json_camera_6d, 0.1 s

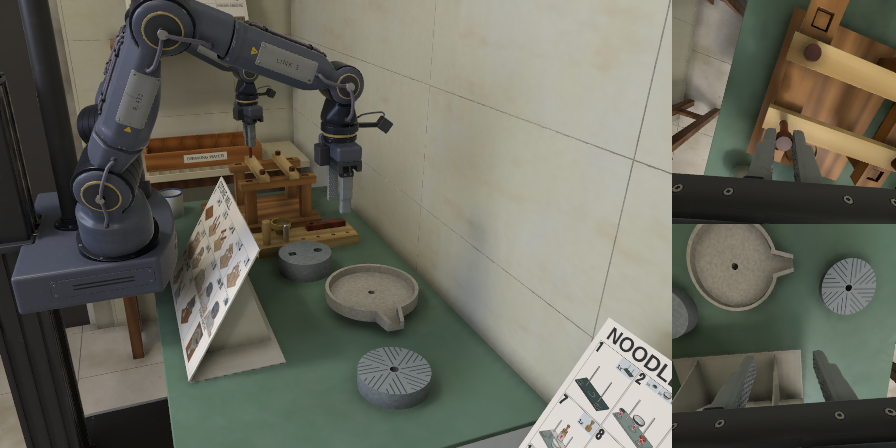R 6 -46 1093, -1 91 41, 34 39 -86, 59. L -272 -259 1796, 0 91 41, 57 34 -74, 16. Base. Camera 726, 1 -91 -41
{"right": {"position": [0.006, -0.046, 1.093], "rotation": [0.939, -0.133, 0.317, 0.344, 0.385, -0.856], "gripper": 0.059}, "left": {"position": [-0.272, -0.259, 1.796], "rotation": [0.819, -0.235, 0.523, 0.574, 0.341, -0.745], "gripper": 0.016}, "base": [0.000, 0.000, 0.000]}

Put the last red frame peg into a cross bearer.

{"right": {"position": [0.006, -0.046, 1.093], "rotation": [0.939, -0.133, 0.317, 0.344, 0.385, -0.856], "gripper": 0.059}, "left": {"position": [-0.273, -0.254, 1.798], "rotation": [0.819, -0.235, 0.524, 0.574, 0.341, -0.744], "gripper": 0.000}, "base": [0.000, 0.000, 0.000]}
